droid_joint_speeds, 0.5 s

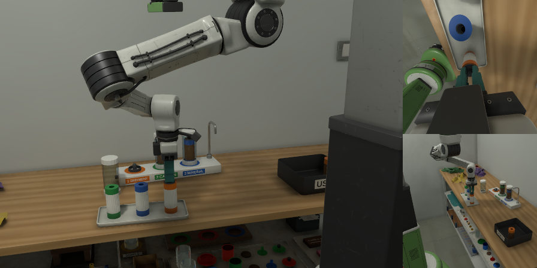R joints -87 76 124 119 -60 -69 -113, 584 130 123, 0 0 -100, 94 -33 0, 14. Torso joints 590. Base. Camera -515 594 613, 85 -45 -28, -47 -88 -2

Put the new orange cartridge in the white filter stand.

[0.00, 0.00, 0.00, 0.00, 0.00, 0.00, 0.00, 0.42, 0.000, 0.000, 0.000, 0.000]
